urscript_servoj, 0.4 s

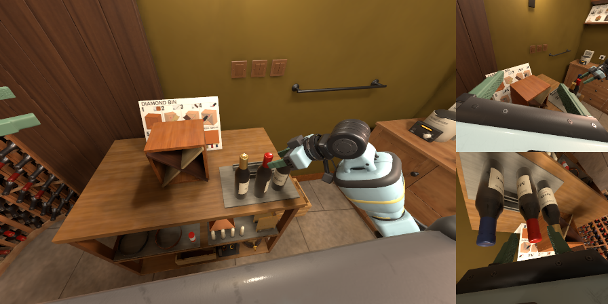R joints 35 38 -9 130 58 -95 3, 439 -230 249, 50 41 -76, -64 77 0, 60. L joints 32 52 24 122 -83 65 -23, 437 343 484, 73 -68 -11, -69 -71 -18, 110. Torso joints 505. Base. Camera 112 -13 616, 72 -11 -68, -15 -99 0
servoj([0.6113, 0.6651, -0.1504, 2.2667, 1.0178, -1.6493, 0.0498]) # right
rq_move(115) # right
servoj([0.5537, 0.9087, 0.4157, 2.1232, -1.4540, 1.1424, -0.4037]) # left
rq_move(0) # left
set_torso([0.505])
set_base([0.000, 0.000, 0.0000])

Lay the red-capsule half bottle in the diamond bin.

servoj([0.5932, 0.6049, -0.2528, 2.1791, 0.8966, -1.5536, 0.0063]) # right
set_base([0.000, 0.000, -0.0002])
